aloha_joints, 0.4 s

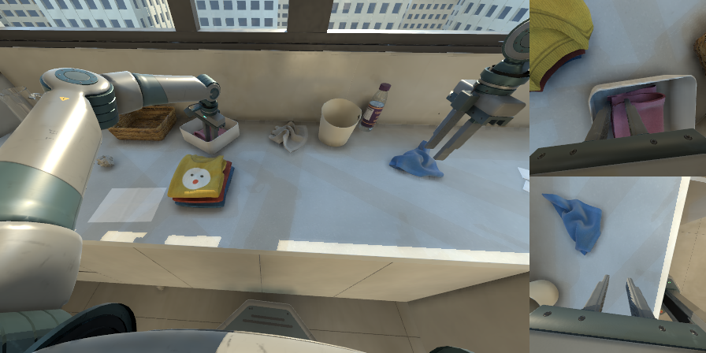R joints 99 62 -79 97 97 -108 -54, 577 -441 203, 0 0 -100, -100 0 0, 40. L joints 98 29 -115 65 93 -76 7, 782 323 26, 11 20 -97, 47 86 23, 31. Torso joints 673. Base. Head 6 48. Camera 134 7 527, 67 7 -74, 10 -99 0
[1.719, 0.504, -2.009, 1.134, 1.615, -1.322, 0.126, 0.25, 1.721, 1.084, -1.382, 1.691, 1.684, -1.878, -0.943, 0.31, 0.673, 0.000, 0.000, 0.000, 0.100, 0.829]

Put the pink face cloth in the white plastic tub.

[1.730, 0.496, -2.040, 1.189, 1.551, -1.311, 0.205, 0.20, 1.721, 1.082, -1.382, 1.688, 1.684, -1.878, -0.943, 0.31, 0.673, 0.000, 0.000, 0.000, 0.100, 0.829]
